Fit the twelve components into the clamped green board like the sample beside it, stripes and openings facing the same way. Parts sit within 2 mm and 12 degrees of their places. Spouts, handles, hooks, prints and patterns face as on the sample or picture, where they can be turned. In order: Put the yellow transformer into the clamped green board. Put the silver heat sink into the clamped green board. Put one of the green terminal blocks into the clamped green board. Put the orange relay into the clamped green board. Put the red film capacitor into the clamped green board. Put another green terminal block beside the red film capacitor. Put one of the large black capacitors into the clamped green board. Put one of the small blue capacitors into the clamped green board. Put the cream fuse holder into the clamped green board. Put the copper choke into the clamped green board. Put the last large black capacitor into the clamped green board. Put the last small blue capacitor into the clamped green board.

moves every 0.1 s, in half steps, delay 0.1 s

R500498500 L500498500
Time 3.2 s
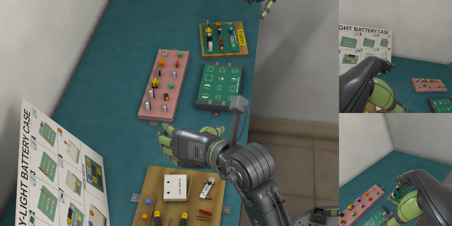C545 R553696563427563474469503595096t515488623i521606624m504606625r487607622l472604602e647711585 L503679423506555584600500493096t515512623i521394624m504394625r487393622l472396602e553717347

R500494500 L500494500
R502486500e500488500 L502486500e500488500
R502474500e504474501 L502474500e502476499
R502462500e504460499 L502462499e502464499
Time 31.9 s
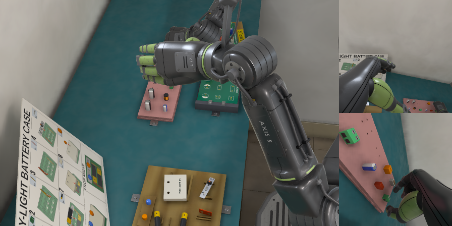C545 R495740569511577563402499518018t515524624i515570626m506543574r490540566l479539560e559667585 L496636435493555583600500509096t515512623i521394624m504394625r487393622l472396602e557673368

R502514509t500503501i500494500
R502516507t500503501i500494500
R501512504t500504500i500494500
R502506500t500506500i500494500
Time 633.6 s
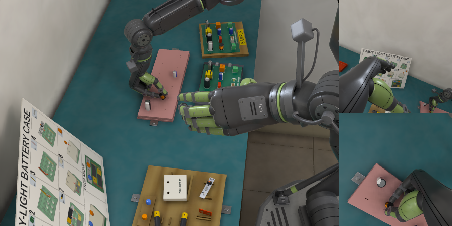C545 R476746521560579488422561514010t515518626i519540620m506545563r490543556l478541551e533674555 L513636404472554579594500534096t515512623i521394624m504394625r487393622l472396602e588673355

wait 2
R472496512501502504500
hold
R470496513
R472496514499502504500
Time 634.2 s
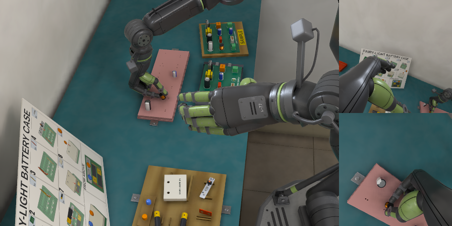C545 R476746521560579489422561514010t515517626i519540619m506545563r490543556l478541551e533674554 L513636404472554579594500534096t515512623i521394624m504394625r487393622l472396602e588673355

hold
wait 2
R472496514
hold
R472496514500502502500i504482486
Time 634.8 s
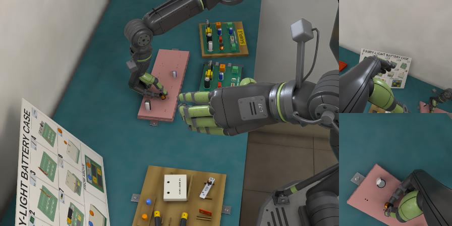C545 R476746521559580488422561514010t515517626i519539619m506545563r490543556l478541551e533674555 L513636404472554579594500534096t515512623i521394624m504394625r487393622l472396602e588673355

hold
hold
hold
hold
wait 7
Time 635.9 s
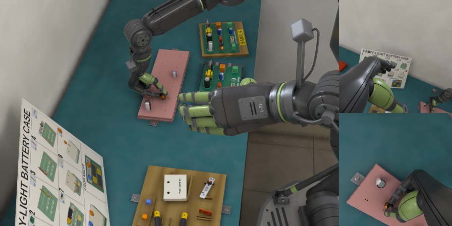C545 R476746521560579488422561514010t515516626i519538619m506545563r490543556l478541551e533674554 L513636404472554579594500534096t515512623i521394624m504394625r487393622l472396602e588673355

hold
hold
hold
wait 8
R477494511
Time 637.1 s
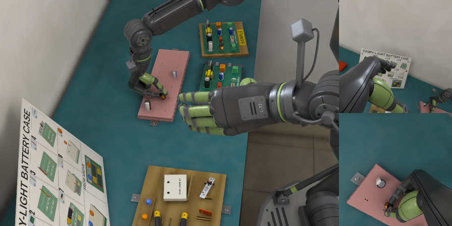C545 R476746521560579488422561514010t515516626i519538619m506545563r490543556l478541551e533674554 L513636404472554579594500534096t515512623i521394624m504394625r487393622l472396602e588673355

R481492510e498486500
R486492507
R490490506
hold
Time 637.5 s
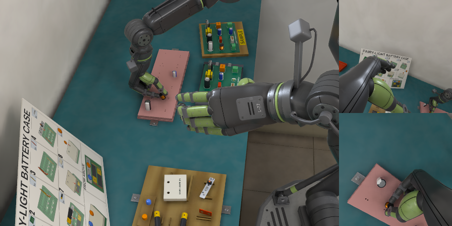C545 R476746521559580488422560514009t514518626i519540619m506545563r490543556l478541551e533673556 L513636404472555579594500534096t515512623i521394624m504394625r487393622l472396602e588673355

Ri505479485
hold
hold
R490492506
hold
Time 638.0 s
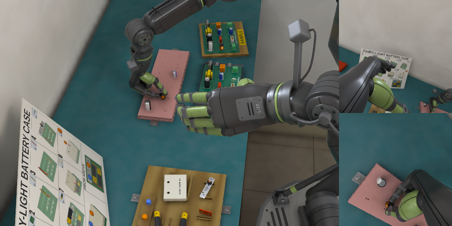C545 R476745521559580488422560514009t514519626i519541620m506545563r490543556l478541551e533672557 L513636404472555579594500534096t515512623i521394624m504394625r487393622l472396602e588673355

R493492504
R495492503i505478483
hold
hold
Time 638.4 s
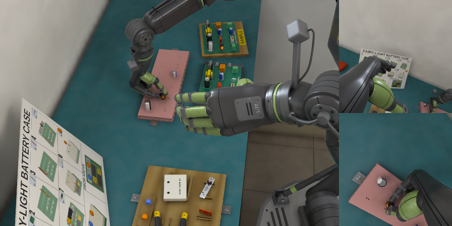C545 R477745521559580488421560514008t513520626i519542621m506545563r490543556l478541551e533672557 L512636404472555579594500534096t515512623i521394624m504394625r487393622l472396602e588673355

hold
R499496504t503529493i502487492
R501498502500500500500t500499500i500499500
Rt501497500i500502500
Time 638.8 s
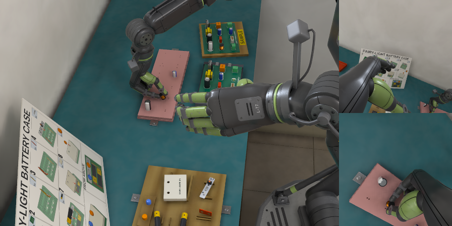C545 R477745520559580488421560515008t513521626i519543621m506545563r490543556l478541551e533672558 L512636404472555579594500534096t515512623i521394624m504394625r487393622l472396602e588673355

R502498500t500496499i499504500
R506494500500500502500t501496498i498515502m500499503r500499502l500499501
R506490501500500506500t501496498i497527504m500497504r500496504l501497503
R505488503503500511500t501501499m500500505r500499505l500498505
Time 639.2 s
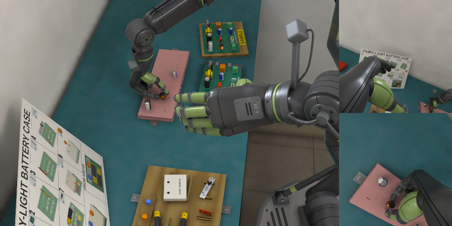C545 R477745520558580488421559515018t514515625i517552622m506544564r490543557l478541551e533672558 L512636404472555579594500534096t515512623i521394624m504394625r487393622l472396602e588673355

R506488501502500515500t501504500i498519503m500500503r500499503
R508488502503500519500t501505500i498517503m500502505r500501505l500500502
R508484502503500521500t501504500i498516502m500500506l501501503
R510486502503500519500i498514502
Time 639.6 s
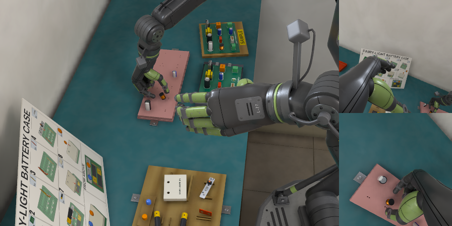C545 R477742520548587490414549516024t515518624i516570625m506544570r490541562l478539556e535668565 L512636404472555579594500534096t515512623i521394624m504394625r487393622l472396602e588673355

R510488502502500517500i499510501m500499503r500500502l500500503
R506490501501500511500t500501500i500503500
R504492501500500506500i501496500r500499501
Ri501492499r500499501l501500501
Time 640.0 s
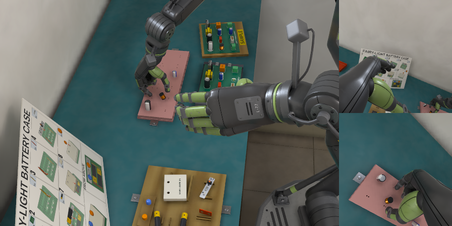C545 R478740520539592492410540517027t515520624i514581626m506543574r490541565l478539559e537665571 L512636404472555579594500534096t515512623i521394624m504394625r487393622l472396602e588673355

hold
Ri500496500
hold
R504498501500502500500
R503498503501508502500e499492498
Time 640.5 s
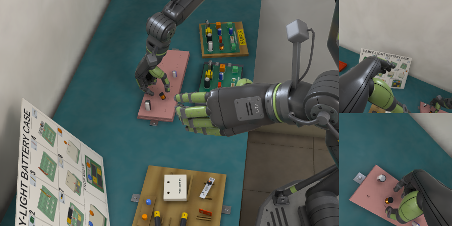C545 R478740520538592492409539517023t515520624i515574625m506543574r490540566l479539560e538665571 L512636404472555579594500534096t515512623i521394624m504394625r487393622l472396602e588673355

R503496503501518502500
R503496503503532505500
R505498503504544507500
R503498505504554507500
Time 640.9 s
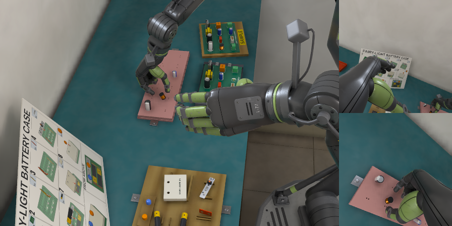C545 R479740520535593488412537529023t515520624i515573626m506543574r490540566l479539560e537664571 L512636404472555579594500534096t515512623i521394624m504394625r487393622l472396602e588673355

R505496505504558507500e493494486
R505496503506558508500
R505496503506556508500
R505498503505548505500
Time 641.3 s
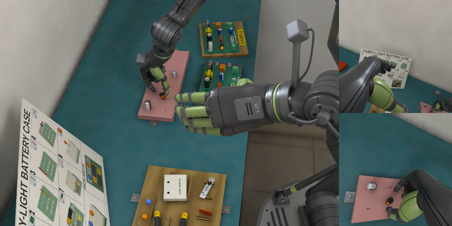C545 R479739521523595479430531564023t515520624i515573626m506543574r490540566l479539560e536662569 L512636404472555579594500534096t515512623i521394624m504394625r487393622l472396602e589673355

R503498503503536505500
R503498503501522502500
hold
R501498502500502500500
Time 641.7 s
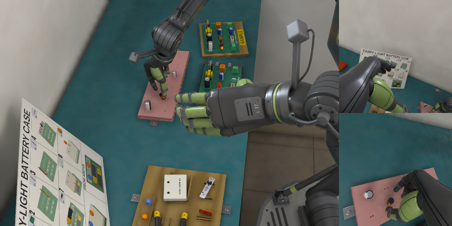C545 R479739521514596476448528581023t515520624i515573626m506543574r490540566l479539560e535663566 L512636404472555579594500534096t515512623i521394624m504394625r487393622l472396602e589673355

hold
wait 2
R506502501t500504500i500494500
R508506500
R508512500i500494500
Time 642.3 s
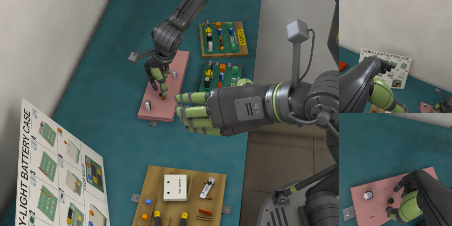C545 R479740521513596476450528582022t515521624i515573626m506543574r490540566l479539560e535663566 L512636404472555579594500534096t515512623i521394624m504394625r487393622l472396602e589673355

R508516500t500504500i500494500e500502498
R506512500500500502500i500494500
R504506499t499504500i500494500
R504502501500500500500t500504500i501494500
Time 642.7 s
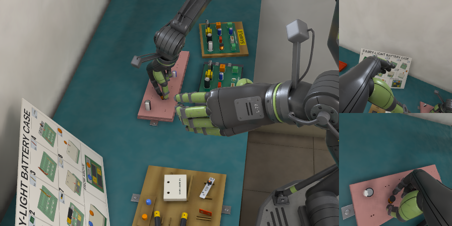C545 R480743520513596476450527582013t515526624i515565626m506543574r490540566l479539560e535664566 L512636404472555579594500534096t515512623i521394624m504394625r487393622l472396602e589673355

R502500500t500504500i501494500
Rt500504500i501493500
Rt500504500i500498499
Rt500504500i500499499
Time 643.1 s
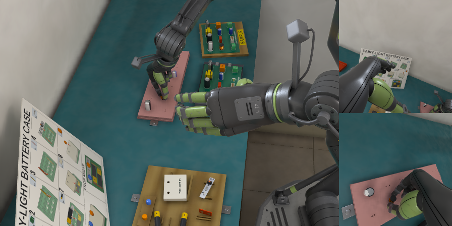C545 R480743520513596476450527582006t515530624i516559626m506543574r490540566l479539560e535664566 L512636404472555579594500534096t515512623i521394624m504394625r487393622l472396602e589673355

Rt500501500i500497499
Rt501514495i503480493m500500499r500500499l500500499
Rt503528488i506466484m500500497r500500497l500500497
Rt505538480i509458474
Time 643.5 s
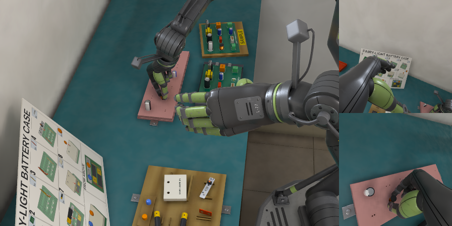C545 R480743520513596476450527582002t515533624i516558626m506543573r490540565l479539559e535664566 L512636404472555579594500534096t515512623i521394624m504394625r487393622l472396602e589673355

Rm500500497r500500497l501500497
Rt505538480m500500497r500500497l501501497
Rt504531486i507465481m500500497
Rt503523491i505472487m500500497r500500497l500500498
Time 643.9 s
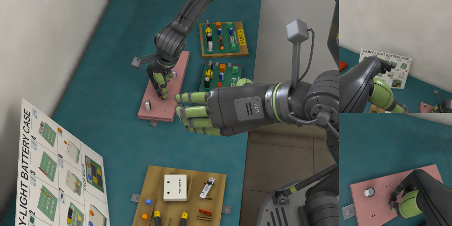C545 R480743520513596476450527582001t515534624i516557626m506543570r490540561l479540555e535664566 L512636404472555579594500534096t515512623i521394624m504394625r487393622l472396602e589673355

R501498504495500497500t503521492i504474489m500500497r500500497l500500498
R500498508487500493500t504525490i506470486m500500497l500500498
R500500510485500492500t504524490i505472486m500500497r500501497l500501498
R500500510487500493500t502519493i503479491m500500497l500501498
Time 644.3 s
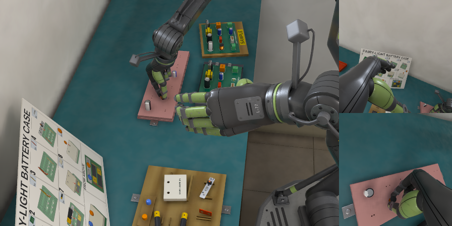C545 R480743521516594471451533580002t515532624i516556626m507544566r490540558l479540553e536665567 L512636404472555579594500534096t515512623i521394624m504394625r487393622l472396602e589673355

R500498508491500496500i504481492
Rt503522492m500501498r499501499l500501499
Rt503526490i503478490
Rt504530488i505475488m500501499r499502499
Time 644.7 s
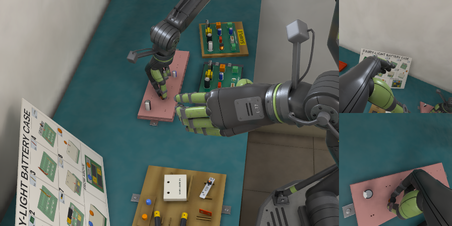C545 R480744521519592466451538578004t515530625i516555626m507544563r490541556l478541551e537666569 L512636404472555579594500534096t515512623i521394624m504394625r487393622l472396602e589673355

Rt504534485i505471484
R500498506495502497500t505537482i506467481
R498498508489502493500t505541479i507464478
R497498512486500490500t506542478i508464477
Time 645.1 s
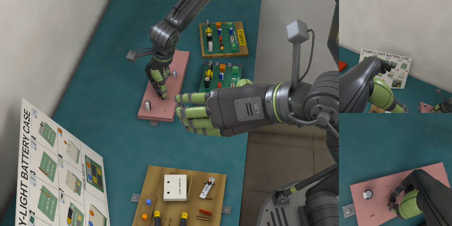C545 R480744521520591464452541578004t515530625i517554625m507545562r490543556l478542551e537666569 L512636404472555579594500534096t515512623i521394624m504394625r487393622l472396602e589673355

R497498512486500490500
R499498512i507465478
R500496510496500499500
Ri507467479
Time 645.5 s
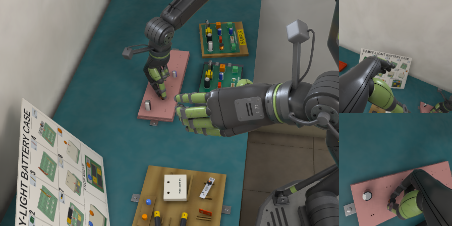C545 R479744522524587458454549574004t515529625i517552625m507545562r490543556l478542551e537668570 L512636404472555579594500534096t515512623i521394624m504394625r487393622l472396602e589673355

R500496508
hold
R500496510497500497500
R499498514493500494500
R498498516491502494500
